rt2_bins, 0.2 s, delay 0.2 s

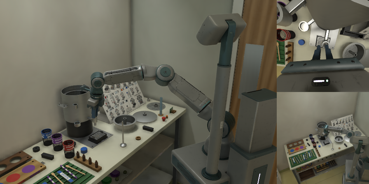R 474 543 166, 19 9 -98, 71 -70 7, 15. Base. Camera -841 846 842, 85 -37 -38, -40 -92 -1

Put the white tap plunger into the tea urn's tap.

0 128 128 128 128 128 128 208 128 128 128
